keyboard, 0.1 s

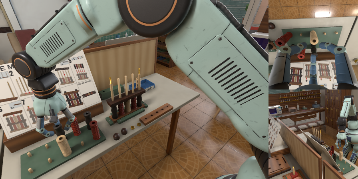R -289 377 356, -8 100 1, -99 -8 -7, 41, tips 0 -29 147, 24 14 146, -25 15 147. Base. Camera 1360, -1 53 85, 100 2 0

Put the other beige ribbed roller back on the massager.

> a2 f6 s1 q1 l1 x1
